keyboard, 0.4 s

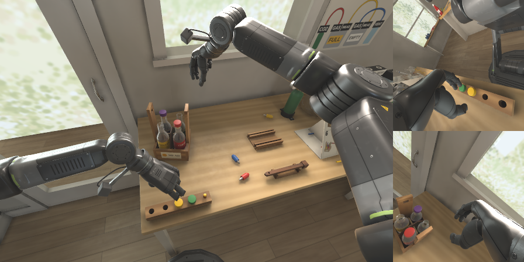R 7 306 557, -8 100 -2, -39 -1 92, 36, tips 15 21 124, 24 72 125, 6 72 125, -10 40 66, -21 39 60. L -91 532 237, 7 99 16, -90 0 44, 44, tips 15 -17 124, 24 -76 125, 6 -76 125, -10 -40 66, -21 -39 60. Base. Head -5 46. Camera 658, 0 72 69, 100 0 0

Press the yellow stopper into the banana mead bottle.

R> d92 f7 s19 k1 e1 j3 L> d22 f36 s4 e4
